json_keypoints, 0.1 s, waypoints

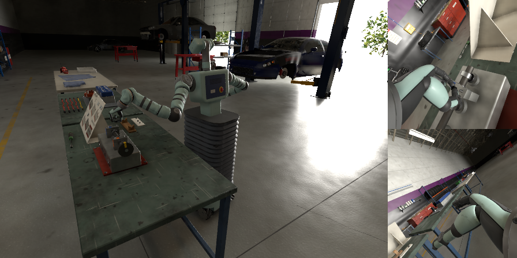R 402 -275 149, 21 98 -5, 98 -20 9, 81, tips 13 -10 103, 18 89 104, 3 90 105. L 108 727 189, 0 0 -100, -57 -82 0, 1, tips 15 -29 90, 16 -47 92, 5 -38 53. Base. Camera -1099 1230 666, 66 -64 -38, -69 -72 2
{"right": {"points": [377.0, -391.9, 156.0, 352.6, -264.5, 144.7, 450.8, -284.7, 154.1], "thumb": [12.6, -10.3, 103.3], "index": [17.8, 89.0, 104.3], "middle": [3.4, 89.6, 105.3]}, "left": {"points": [107.8, 727.6, 308.9, 102.3, 718.6, 188.9, 114.4, 736.0, 188.9], "thumb": [15.1, -28.6, 89.9], "index": [15.8, -47.2, 91.7], "middle": [5.4, -37.6, 52.9]}, "base": [0.0, 0.0, 0.000]}

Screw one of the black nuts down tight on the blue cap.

{"right": {"points": [377.9, -392.7, 155.4, 353.3, -265.4, 144.2, 451.4, -285.4, 153.8]}, "left": {"points": [108.3, 727.1, 308.4, 102.7, 718.7, 188.4, 114.2, 735.4, 188.4], "thumb": [15.8, -33.5, 87.9], "index": [16.5, -42.5, 89.4], "middle": [5.4, -37.6, 52.8]}, "base": [0.5, 0.0, 0.000]}
